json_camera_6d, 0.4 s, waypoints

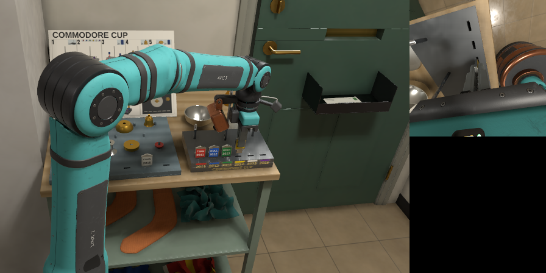R 108 16 1264, -9 82 56, 20 57 -80, 4. Camera 1590, 8 -82 -57
{"arm": {"position": [0.108, 0.016, 1.264], "rotation": [0.976, -0.045, 0.215, 0.202, 0.568, -0.798], "gripper": 0.004}}

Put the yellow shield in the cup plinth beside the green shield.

{"arm": {"position": [0.106, 0.031, 1.275], "rotation": [0.976, -0.045, 0.215, 0.202, 0.568, -0.798], "gripper": 0.000}}
